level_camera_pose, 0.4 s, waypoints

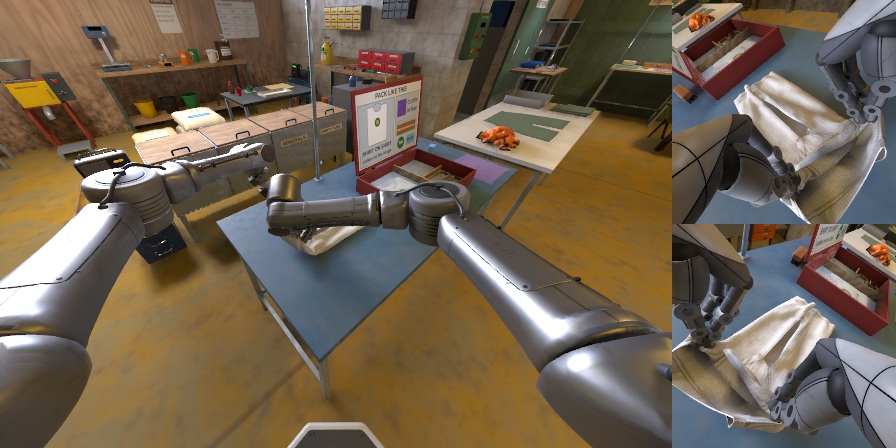R -120 532 525, -24 96 -10, 61 24 75, 0, tips 18 45 134, 25 52 135, 7 57 136, -11 52 131. L -205 532 632, -15 96 -22, -87 -24 -43, 0, tips 18 -48 134, 26 -53 135, 7 -58 136, -11 -52 131. Base. Head 0 42. Camera 648, 0 67 74, 100 0 0
R470633381476596490561524575000t500500500i500500500m500500500r500500500 L449633408485596478413476457000t500500500i500500500m500500500r500500500 B500500500 E500500

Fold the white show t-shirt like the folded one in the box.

R471629382474596489561526575000t505539478i494480490m499486493r500501500 L450629409483596477413475457000t505463478i492521489m498515493r500499500
